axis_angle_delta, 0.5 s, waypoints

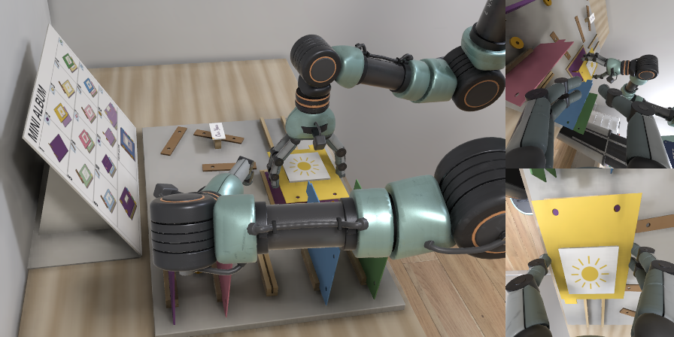R 376 -281 875, -2 2 -100, 100 0 -2, 112, tips 0 -66 146, 12 63 147, -12 63 147. L 544 -60 1019, -40 -79 -46, -35 -33 88, 24, tips 0 21 145, 12 -20 146, -12 -20 147. Base. Camera 669 601 1554, -17 -79 -59, -98 19 3

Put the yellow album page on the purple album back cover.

right position: 0.0 0.0 -1.2; rotation: -0.22 0.32 -0.92 0.5; gripper: 9.7; thumb: 0.0 2.6 0.2; index: 0.0 -1.9 0.2; middle: 0.0 -1.9 0.2
left position: 0.0 -0.1 0.0; gripper: 2.4; thumb: 0.0 0.0 0.0; index: 0.0 0.0 0.0; middle: 0.0 -0.1 0.0
base: 0.0 0.0 0.0
